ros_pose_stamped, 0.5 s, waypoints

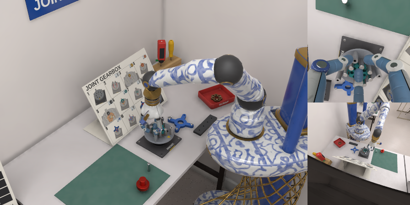R 446 -63 127, -1 -1 -100, 42 -91 1, 23, tips 0 -20 147, 17 10 146, -16 9 146. Base. Camera 663 1025 1148, -16 -77 -62, -98 20 0
pose: {position: {x: 0.4461, y: -0.0634, z: 0.1274}, orientation: {x: 0.976, y: 0.217, z: -0.007, w: 0.006}}
gripper: {position: 0.0230}
thumb: {thumb_x: 0.0000, thumb_y: -0.0203, thumb_z: 0.1468}
index: {index_x: 0.0168, index_y: 0.0096, index_z: 0.1465}
middle: {middle_x: -0.0164, middle_y: 0.0093, middle_z: 0.1465}
base: {forward: 0.0000, left: 0.0000, turn_left: 0.000}

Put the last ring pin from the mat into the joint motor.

pose: {position: {x: 0.4812, y: 0.0359, z: 0.0893}, orientation: {x: 1.000, y: 0.026, z: -0.002, w: 0.002}}
gripper: {position: 0.0228}
thumb: {thumb_x: 0.0000, thumb_y: -0.0201, thumb_z: 0.1468}
index: {index_x: 0.0163, index_y: 0.0094, index_z: 0.1464}
middle: {middle_x: -0.0164, middle_y: 0.0092, middle_z: 0.1464}
base: {forward: -0.0001, left: 0.0000, turn_left: 0.000}
